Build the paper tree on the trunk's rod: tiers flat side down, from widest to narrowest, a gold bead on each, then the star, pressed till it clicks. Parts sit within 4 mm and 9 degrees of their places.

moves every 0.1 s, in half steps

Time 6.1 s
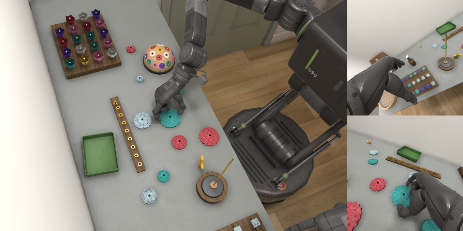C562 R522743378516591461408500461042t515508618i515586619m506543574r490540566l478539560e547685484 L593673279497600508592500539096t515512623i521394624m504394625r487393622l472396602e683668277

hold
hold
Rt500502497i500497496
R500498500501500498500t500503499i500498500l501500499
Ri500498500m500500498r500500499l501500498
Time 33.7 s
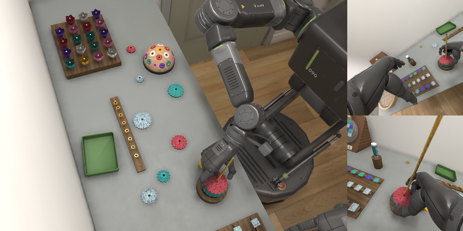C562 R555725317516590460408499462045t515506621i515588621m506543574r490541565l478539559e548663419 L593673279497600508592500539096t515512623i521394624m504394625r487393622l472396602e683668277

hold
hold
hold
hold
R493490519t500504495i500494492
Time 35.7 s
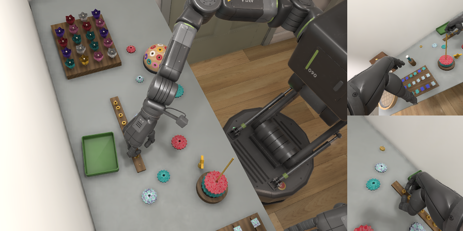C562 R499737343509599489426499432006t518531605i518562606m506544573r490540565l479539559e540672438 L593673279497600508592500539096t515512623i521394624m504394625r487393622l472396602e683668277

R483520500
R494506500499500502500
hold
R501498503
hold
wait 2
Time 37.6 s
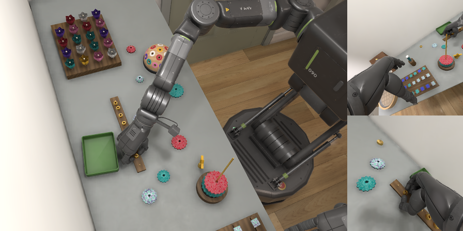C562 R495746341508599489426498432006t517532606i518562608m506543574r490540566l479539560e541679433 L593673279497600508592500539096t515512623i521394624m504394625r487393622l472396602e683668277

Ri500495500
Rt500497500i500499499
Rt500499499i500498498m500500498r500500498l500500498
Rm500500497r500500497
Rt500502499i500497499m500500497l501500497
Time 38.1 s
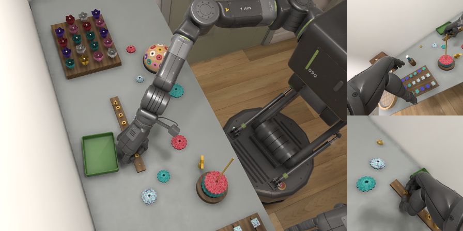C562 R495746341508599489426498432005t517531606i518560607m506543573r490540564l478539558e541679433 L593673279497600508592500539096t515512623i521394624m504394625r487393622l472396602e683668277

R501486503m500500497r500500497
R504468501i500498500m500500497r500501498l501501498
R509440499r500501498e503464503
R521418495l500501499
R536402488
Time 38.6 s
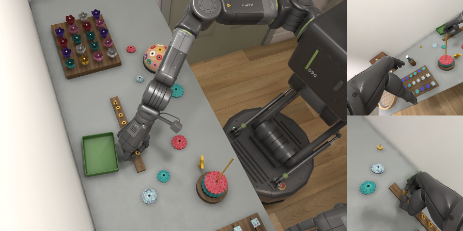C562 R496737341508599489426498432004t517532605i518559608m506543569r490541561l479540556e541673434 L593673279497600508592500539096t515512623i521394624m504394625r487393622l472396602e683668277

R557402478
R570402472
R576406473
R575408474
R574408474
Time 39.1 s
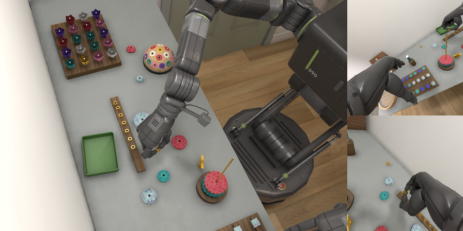C562 R512714334508599488426498433004t517532605i518559608m506543569r490541561l479540555e544659434 L593673279497600508592500539096t515512623i521394624m504394625r487393622l472396602e683668277

R574408472e525444477
R574408472
R576408473
R576406473
R578408473
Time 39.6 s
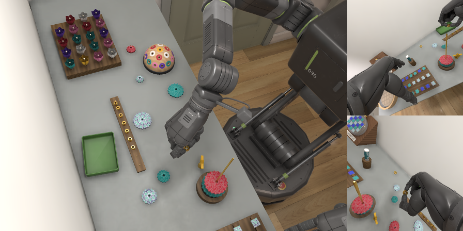C562 R530692327508599489426498432004t517532605i518559608m506543569r490541561l479540555e551646429 L593673279497600508592500539096t515512623i521394624m504394625r487393622l472396602e683668277

R578414473
R581428470
R589448467
R583472471e536470466
R566492477
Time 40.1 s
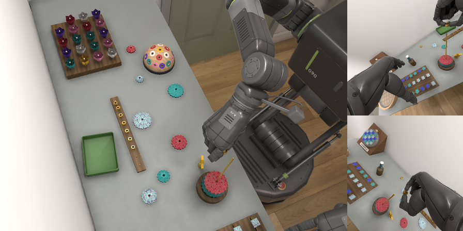C562 R550677319508599489426498432004t517532605i518559608m506543569r490541561l479540555e560637421 L593673279497600508592500539096t515512623i521394624m504394625r487393622l472396602e683668277

R538504489
R517504495
R504500501
hold
hold
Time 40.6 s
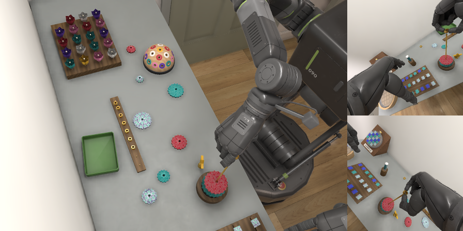C562 R555678317508599489426498432004t517532605i518559608m506543569r490541561l479540555e562635419 L593673279497600508592500539096t515512623i521394624m504394625r487393622l472396602e683668277

hold
hold
hold
Rt501500501i501497499
R499498504
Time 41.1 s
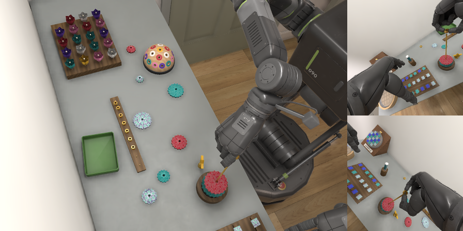C562 R555678317508599489426498432004t517532606i518559608m506543569r490541561l479540555e562635419 L593673279497600508592500539096t515512623i521394624m504394625r487393622l472396602e683668277

hold
R500498504
hold
hold
R499504504
R496514505
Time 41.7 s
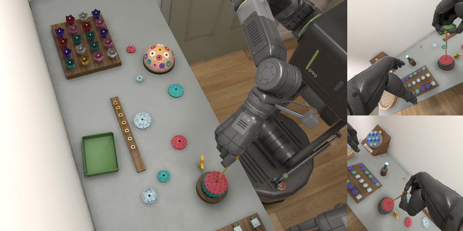C562 R555678317508599489426498432004t518532607i519558608m506543569r490541561l479540555e561635419 L593673279497600508592500539096t515512623i521394624m504394625r487393622l472396602e683668277

R496522505t500501499i500498499
R498528506496500499500
R500538504488500491500
R500550504479498482500
R500560506475498476500
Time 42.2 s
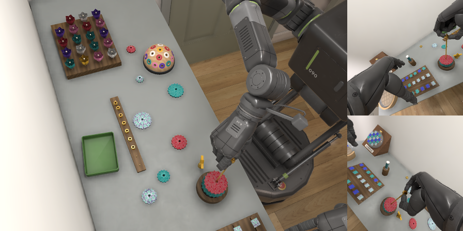C562 R555686317513597482426498432004t518532607i519559608m506543569r490541561l479540555e557640422 L593673279497600508592500539096t515512623i521394624m504394625r487393622l472396602e683668277

R500568506477500477500
R500584504484500486500
R501602503e480540497
R501616503
R501612503
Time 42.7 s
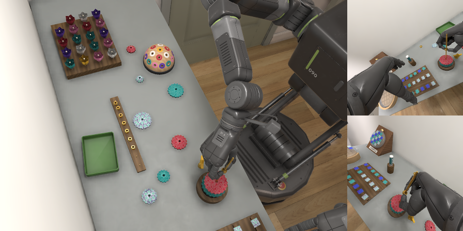C562 R555708317524593471427498432004t518532607i519559608m506543569r490541561l479540555e550650426 L593673279497600508592500539096t515512623i521394624m504394625r487393622l472396602e683667277

R500604504
R500586504
R501558503
R501536503
hold
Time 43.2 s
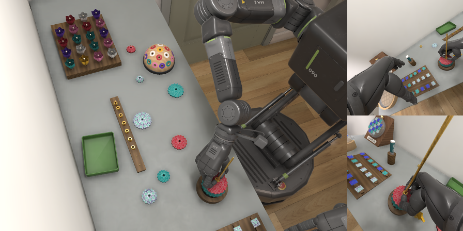C562 R555727317524593471427498432004t518532606i519559608m506543569r490541561l479540555e547660423 L593673279497600508592500539096t515512623i521394624m504394625r487393622l472396602e683668277

R501504503
hold
hold
Rt499501499
Ri500499500
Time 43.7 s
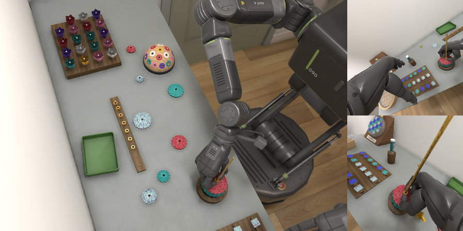C562 R555728317524593471427498432004t518532606i519559608m506543569r490541561l479540555e547661422 L593673279497600508592500539096t515512623i521394624m504394625r487393622l472396602e683668277

R499494502t501500500i500499500
R492490510t501499500i500501500
R480486525t501498500i500502499
R463484544t500497501i500503499
R445480563t499494501i499506500m500500501r500500501l500500501e487484564
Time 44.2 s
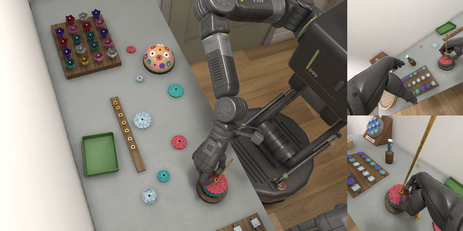C562 R553727320524593471427498432006t519531606i518560607m506543569r490541561l479540555e546660427 L593673279497600508592500539096t515512623i521394624m504394625r487393622l472396602e683668277

R434476574500506500500t498490500i498511500m500500503r500500502l500499502e487484576
R431478577498516499500t497487500i498515500m500500504l500499503e490488575
R438488571498526499500t496486507i498516506m500500504r500500502
R445492563498534499500t498490506i498512507r500500502l500500502
R454498556498538499500
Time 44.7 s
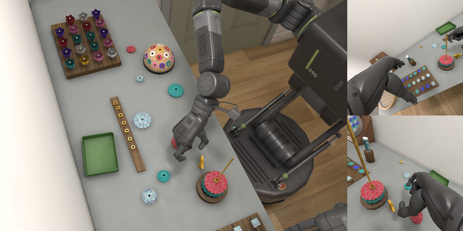C562 R536723337519592467417497444034t515513612i515581613m506543573r490541564l478539558e543657444 L593673279497600508592500539096t515512623i521394624m504394625r487393622l472396602e683668277

R459500549498540499500t499498501r500500502
R460504545498542499500r500499501
R463506542499540497500t500499500r500499501
R465506543499540497500
R465506543498540499500t501500500e500500504
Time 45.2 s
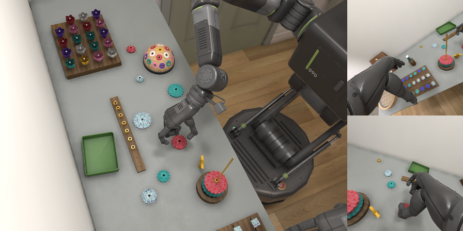C562 R526724348509591460403498475037t515511613i515583614m506543574r490540566l478540559e543659450 L593673279497600508592500539096t515512623i521394624m504394625r487393622l472396602e683668277

R465506543498542499500
R463504542498540499500
R463506544498540499500
R459506547500540500500
R453508553498542499500
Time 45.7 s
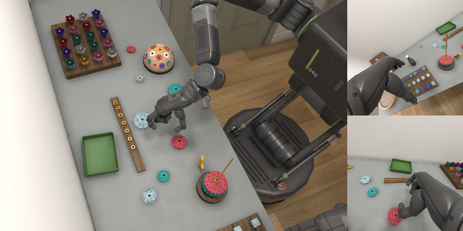C562 R516726358495591458400499509037t515511613i515583614m506543574r490540566l478540559e542659451 L593673279497600508592500539096t515512623i521394624m504394625r487393622l472396602e683668277

R446512559498540499500
R440524565498532499500e498510523
R436540564e497520531
R445548552
R462548535
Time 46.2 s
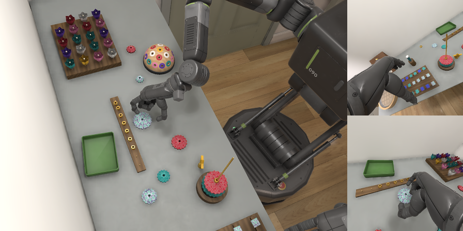C562 R501733372487590459405500530037t515511613i515583614m506543574r490540566l478540559e542663458 L593673279497600508592500539096t515512623i521394624m504394625r487393622l472396602e683667277

R479532516
hold
R499502502
hold
hold
hold
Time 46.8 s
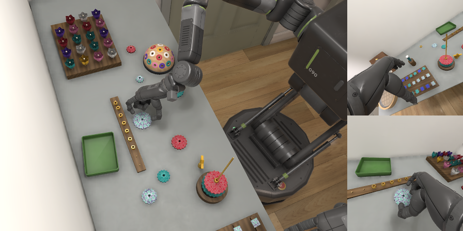C562 R498738374487590459404499530037t515511613i515583614m506543574r490540566l478540559e541666459 L593673279497600508592500539096t515512623i521394624m504394625r487393622l472396602e683667277

hold
hold
R503496499
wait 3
R499512502
R497526501
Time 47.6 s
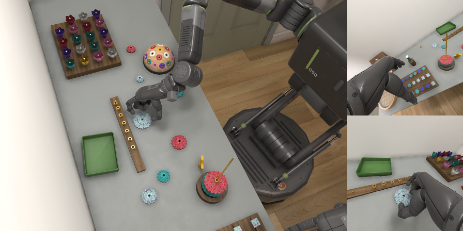C562 R498738374487590459404499530037t515511613i515583614m506543574r490540566l478540559e541666458 L593673279497600508592500539096t515512623i521394624m504394625r487393622l472396602e683667277

R497534501501500498500
R499528502
R501518503
hold
hold
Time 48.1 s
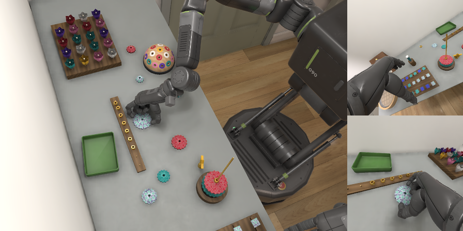C562 R498744374488591460404500530037t515511613i515583614m506543574r490540566l478540559e540669457 L593673279497600508592500539096t515512623i521394624m504394625r487393622l472396602e683667277

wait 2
Rt500502498i500499500
Rt500502500i500498500m500500499r500500499l501500499
Rm500500498r500500498
Rt500501500i500498499m500500497l500500498
Rr500501498
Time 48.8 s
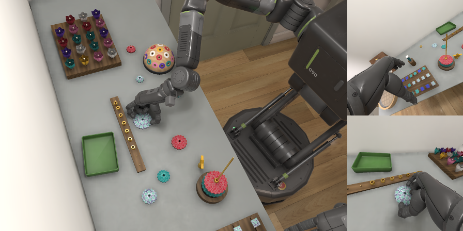C562 R498744374488591460404500530034t515513613i515581614m506543571r490540564l479540558e540669457 L593673279497600508592500539096t515512623i521394624m504394625r487393622l472396602e683667277

hold
hold
R502478501
R504456500r500500499l501500499
R512424490
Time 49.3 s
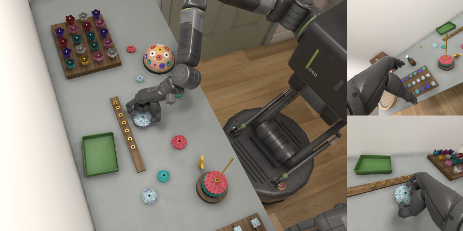C562 R498739374488591460405500530034t515513612i515581613m506543571r490541563l479540557e541668458 L593673279497600508592500539096t515512623i521394624m504394625r487393622l472396602e683668277

R525408477500496500500e510454497
R540402459500488500500e510450484
R553408447500482500500e512452479
R561412437500478500500e512456474
R563414438500476500500e513458471
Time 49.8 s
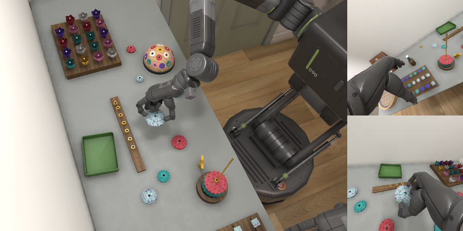C562 R510718362492591459402500518034t515513612i515581613m506543571r490541562l479540556e543657455 L593674279497600508592500539096t515512623i521394624m504394625r487393622l472396602e683668277

R561412437500472500500
R563412440500470500500
R563414440500470500500
R563412440500470500500
R561414439500472500500
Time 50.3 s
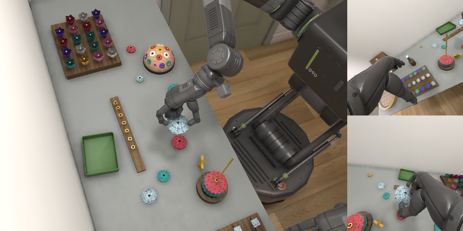C562 R525697347502591459400500494034t515513612i515581613m506543571r490541562l479540556e547647449 L593673279497600508592500539096t515512623i521394624m504394625r487393622l472396602e683668277

R561414439498474499500
R563414438498478499500e523464455
R565416439498482499500e529460451
R568428436500488500500
R572444431
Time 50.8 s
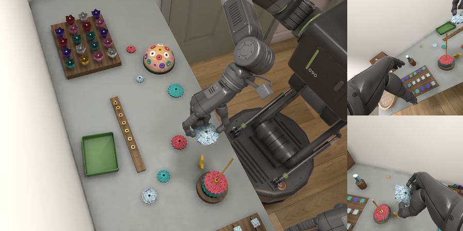C562 R541678331509591459402500478034t515513612i515581613m506543571r490541562l479540556e553639437 L593673279497600508592500539096t515512623i521394624m504394625r487393622l472396602e683668277

R574468427
R570488430
R559502445
R541506464
R519504483
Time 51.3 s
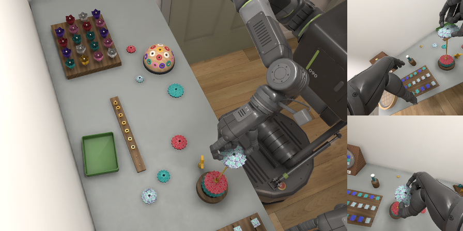C562 R555677317509591460402500478034t515513612i515581613m506543571r490541562l479540556e560635421 L593673278497600508592500539096t515512623i521394624m504394625r487393622l472396602e683668277

R508500496
R502498501
R501498503
hold
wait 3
R500498506
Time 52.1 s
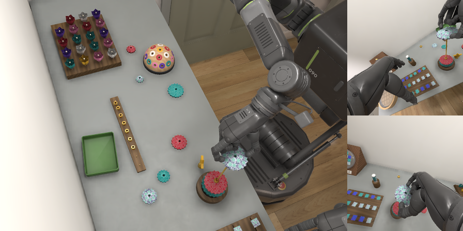C562 R555677316509591459402500478034t515513612i515581613m506543571r490541562l479540556e561636420 L593673279497600508592500539096t515512623i521394624m504394625r487393622l472396602e683668277

hold
hold
hold
R501502503
R501508503
R501520503
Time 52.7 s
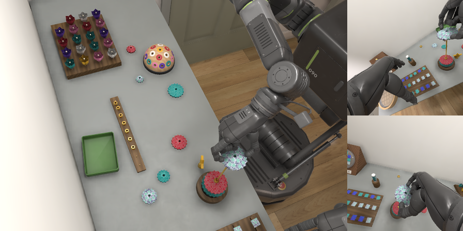C562 R555678317509591459402500478034t515513612i515581613m506543571r490541562l479540556e560636420 L593673279497600508592500539096t515512623i521394624m504394625r487393622l472396602e683668277

R501534503
R500556504e491514497
R500578504
R501594503
R501606503
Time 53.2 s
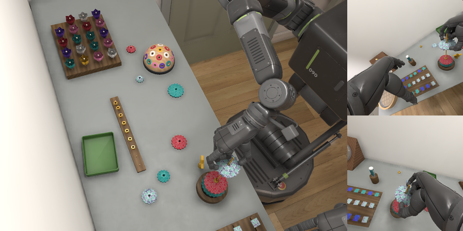C562 R555693317509591459402500478034t515513612i515581613m506543571r490541562l479540556e558640419 L593673279497600508592500539096t515512623i521394624m504394625r487393622l472396602e683667277

R501612503
R501610503
R501598503
R501580503
R500556504e496522488
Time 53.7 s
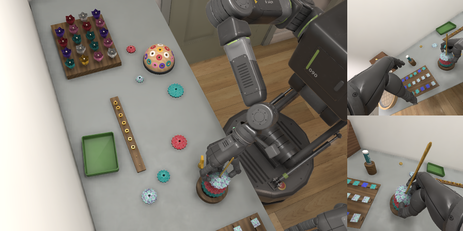C562 R555720316509591459402500478034t515513612i515581613m506543571r490541562l479540556e554651415 L593673279497600508592500539096t515512623i521394624m504394625r487393622l472396602e683668277

R500536504
hold
R499504502
R499498502
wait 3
R501494503
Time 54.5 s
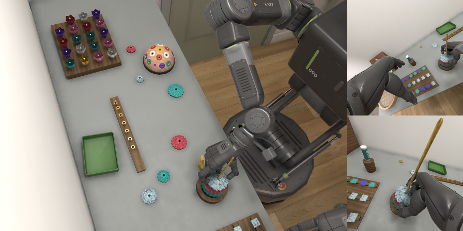C562 R555723317509591459402500478034t515513612i515581613m506543571r490541562l479540556e554653413 L593673279497600508592500539096t515512623i521394624m504394625r487393622l472396602e683668277

R501492503t500499501i500501501r500500501l500500501
R501486503t500497504i500503504m500500502r500500502l500500502
R500482504t500496505i500505505m500500503l500499502
R499478504m500500503r499500502l500500502
R501478503r499500502l500500502
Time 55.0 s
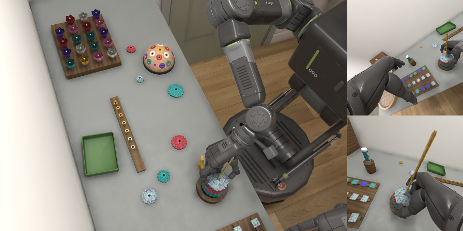C562 R555720317509591459402500478040t515509617i515585618m506543573r490541564l479539558e554652414 L593673279497600508592500539096t515512623i521394624m504394625r487393622l472396602e683668277

R499480502t500498501
R501484503
hold
hold
hold
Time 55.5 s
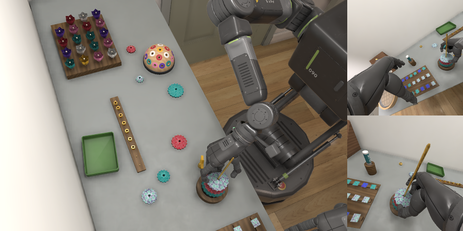C562 R555717317509591459402500478042t515507618i515586618m506543574r490541566l479539560e554650415 L593673279497600508592500539096t515512623i521394624m504394625r487393622l472396602e683668277

hold
R497492520t500505493i500494492
R491484541t501511489i501489489
R479474569t502512490i502489491
R469472584500496500500t502511494i502490496
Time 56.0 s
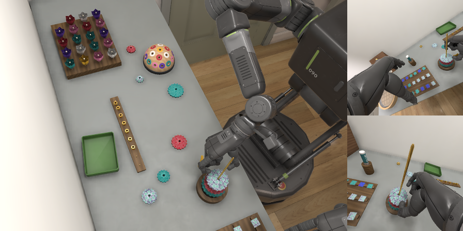C562 R554715323509591459402500478027t516517608i516576609m506543574r490541566l479539560e552649421 L593673279497600508592500539096t515512623i521394624m504394625r487393622l472396602e683668277

R445486586505488504500t501508498i501494499
R424504572511478506500t501509499i501495499e475508587
R410520554514472509500i501495500e479516569
R407528538516468510500t499496500i500498500e483522547
R410530531517466511500t500501498i501492497m500500498r500500498l500500498e485524535
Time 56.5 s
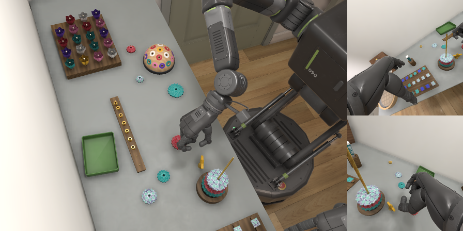C562 R536717339511594468408497461013t517527606i518567608m506543574r490541566l479539560e546650440 L593673279497600508592500539096t515512623i521394624m504394625r487393622l472396602e683668277

R412530531517464511500t500499500i500498500m500500501r500499500l501500500e487526525
R409530533517464511500t501503500m500500501
R405532533517466511500t500500501i500500501l500500501
R400536534514470509500t500506498i501494498m500500498r500500498l500500498
R399540531510476508500t500501500i500501500m500501500r500500501l500499500
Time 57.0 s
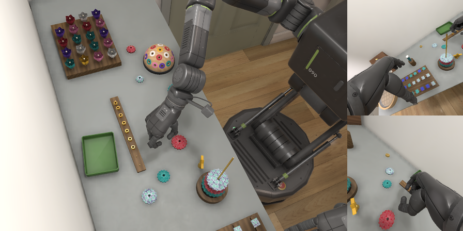C562 R513725347510598485422498437010t517528606i518563607m506543574r490540565l478539559e543658445 L593673279497600508592500539096t515512623i521394624m504394625r487393622l472396602e683668277

R405550527506486507500t500501501r500500501l501500500
R416556520t500499501m500500501l500500501
R441552510
R461540503
R483520500
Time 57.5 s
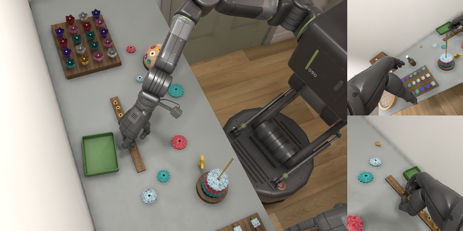C562 R495738351508599488427498432010t517529606i518565607m507543574r490540566l478539559e540670443 L593673279497600508592500539096t515512623i521394624m504394625r487393622l472396602e683668277

hold
hold
hold
R500498500
hold
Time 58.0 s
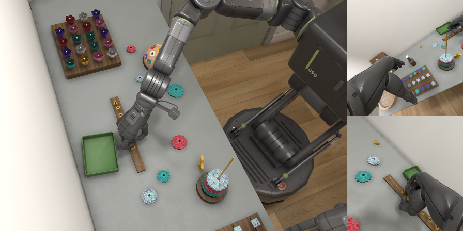C562 R494739350508599488427498432010t517529606i518565607m507543574r490540566l478539560e540671442 L593673279497600508592500539096t515512623i521394624m504394625r487393622l472396602e683668277

hold
R495504496
R490510492
R489520490
R490526492
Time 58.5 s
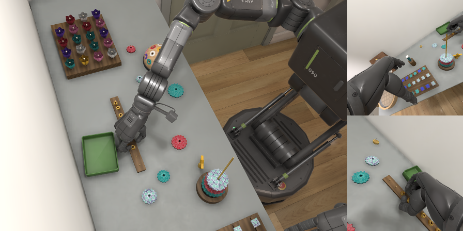C562 R492741349508599488427498432010t517529606i518565607m507543574r490540566l478539560e540673439 L593673279497600508592500539096t515512623i521394624m504394625r487393622l472396602e683668277

R495528496
R500522500
R501512503
hold
hold
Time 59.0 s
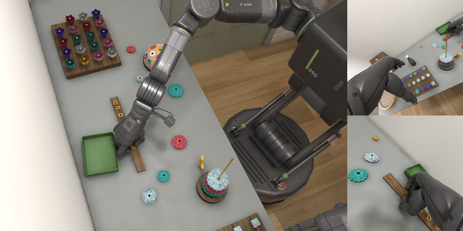C562 R491746348508599488427498432010t517529606i518565607m507543574r490540566l478539560e540676438 L593673279497600508592500539096t515512623i521394624m504394625r487393622l472396602e683668277

hold
Rt500499501
hold
Rt500504501i500495501
hold
Ri500495500
Rt500503500i501494500
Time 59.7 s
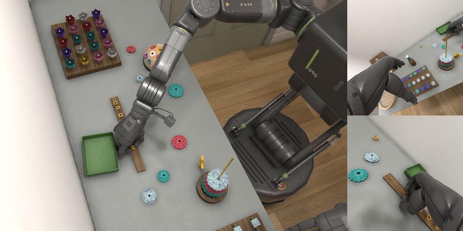C562 R491746348508599488427498432005t517532606i518561608m507543574r490540566l478539560e540676438 L593673279497600508592500539096t515512623i521394624m504394625r487393622l472396602e683668277

Rt500499500i500499499
Rt500499499i500498498m500500499r500501499l501500499
Rm500500497r500500497l501501498
Rt500501499i500497499l501500497
R502488501m500500497r500500497
